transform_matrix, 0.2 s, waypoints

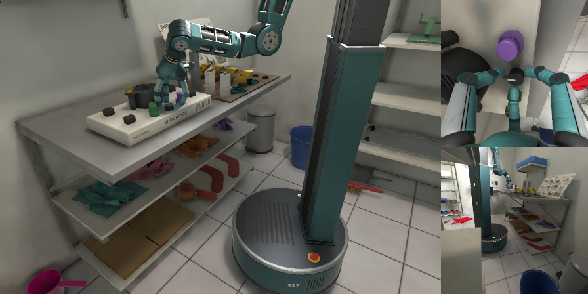R 478 105 873, 19 3 -98, -47 88 -6, 42, tips 0 -29 152, 26 15 152, -25 14 152. Base. Camera 204 947 1199, 10 -86 -50, -99 -10 -2
matrix: -0.860 -0.473 0.190 0.478 -0.477 0.879 0.031 0.105 -0.181 -0.064 -0.981 0.873; gripper: 0.042; thumb: 0.000 -0.029 0.152; index: 0.026 0.015 0.152; middle: -0.025 0.014 0.152
base: 0.000 0.000 0.000

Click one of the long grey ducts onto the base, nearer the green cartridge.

matrix: -0.857 -0.484 0.178 0.478 -0.486 0.873 0.036 0.105 -0.173 -0.056 -0.983 0.883; gripper: 0.048; thumb: 0.000 -0.032 0.152; index: 0.028 0.016 0.152; middle: -0.029 0.017 0.153
